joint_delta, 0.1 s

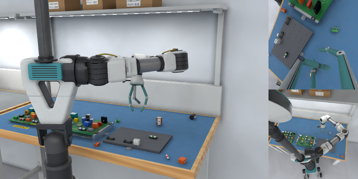R joints 97 66 -103 97 -79 95 -133, 426 -328 102, -26 4 -96, 92 -28 -26, 62, tips 0 53 154, 25 15 200, -26 14 200. Torso joints 375. Base. Camera -1045 -452 599, 97 9 -25, 8 -100 -2

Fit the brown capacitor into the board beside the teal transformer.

R516609509540426464455499t500500500i500500500m500500500 T501 B500500500
